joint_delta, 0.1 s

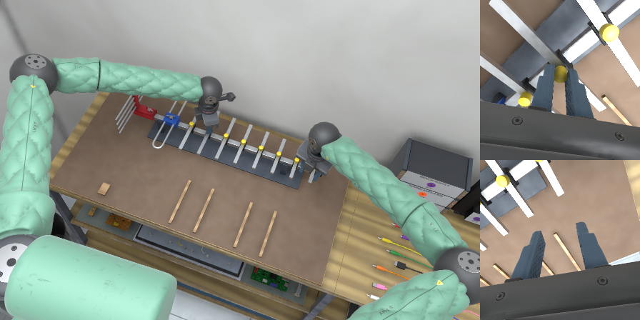R joints 92 35 -107 97 -91 74 -111, 807 -118 212, 1 0 -100, -11 -99 0, 40. L joints 87 45 -108 93 86 -70 4, 822 274 137, 0 0 -100, -70 -71 0, 15. Torso joints 847. Camera 48 -202 1455, 47 20 -86, 50 -86 7

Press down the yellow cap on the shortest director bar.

R504511503529499508518500 L494497498495497507499485 T503
